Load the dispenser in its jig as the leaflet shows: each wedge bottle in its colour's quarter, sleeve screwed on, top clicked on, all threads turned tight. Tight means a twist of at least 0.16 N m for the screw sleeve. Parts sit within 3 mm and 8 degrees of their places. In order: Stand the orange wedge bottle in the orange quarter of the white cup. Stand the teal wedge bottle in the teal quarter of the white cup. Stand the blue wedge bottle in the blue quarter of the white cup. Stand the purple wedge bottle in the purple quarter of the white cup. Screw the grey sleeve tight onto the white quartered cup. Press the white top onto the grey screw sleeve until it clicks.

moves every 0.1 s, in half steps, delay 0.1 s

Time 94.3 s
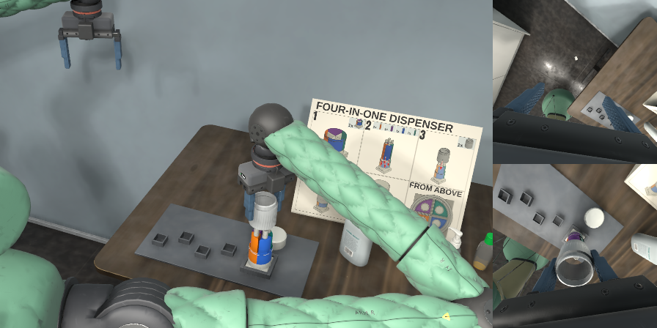C535 R518685475500600500586500550059e602668390 L412642554500600500600500507110e308607484

hold
hold
hold
R498514497
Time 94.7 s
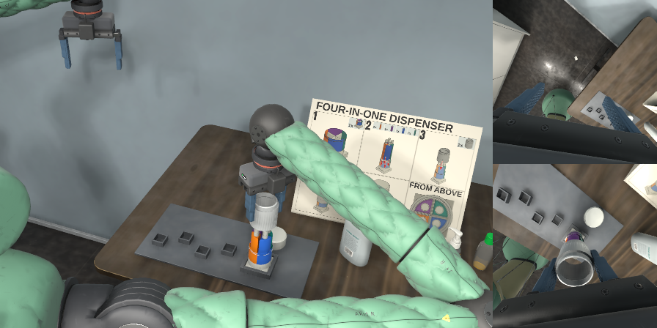C535 R518686474500600500586500550059e602668390 L413642554500600500600500507110e308607485

R498534497
R498548497
R498552497
R498552497e500512488
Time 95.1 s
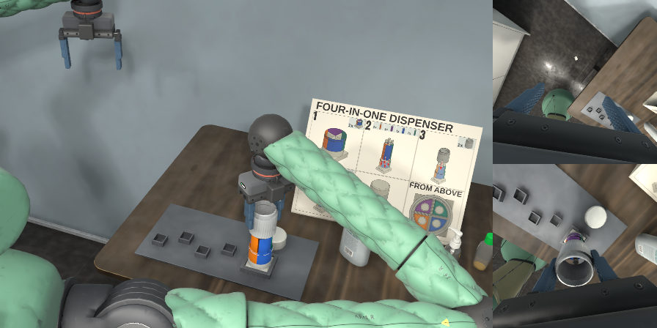C535 R518691474500600500586500550059e602672388 L413642554500600500600500507110e308607485

R499544498e499504491
R497532499
R497520499
hold
